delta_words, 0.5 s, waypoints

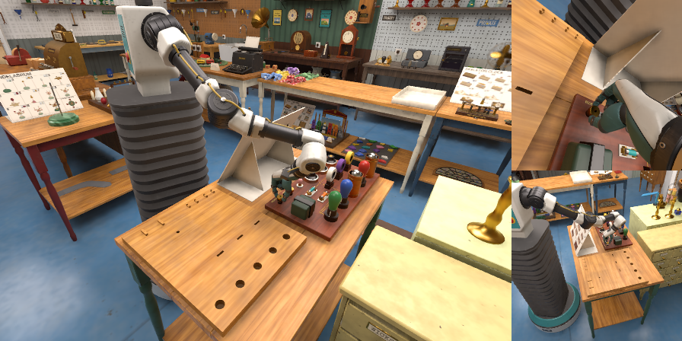R 99 566 763, 0 100 0, -66 0 75, 9, tips 14 31 125, 17 65 126, 7 45 70, -10 42 62, -21 41 56. Base. Camera 597, 1 51 86, 100 -1 0

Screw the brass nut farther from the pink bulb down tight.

R right 0 tipaway 0 open 6t499495500i501504500m500500500r500500500l500500500 B500500500
